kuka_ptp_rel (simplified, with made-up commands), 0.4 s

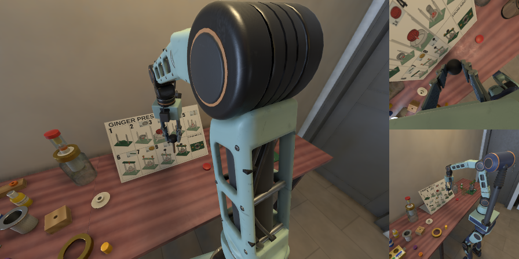R joints -19 12 -7 99 -2 64 36, 494 94 1172, 10 -4 -99, -37 -93 0, 42. Torso joints 424. Base. Camera 5 114 1574, 78 -19 -60, -24 -97 0

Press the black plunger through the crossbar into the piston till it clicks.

PTP_REL {A1 7.63, A2 -0.31, A3 -4.84, A4 -2.45, A5 1.55, A6 2.84, A7 -4.76}
GRIP(31.1)
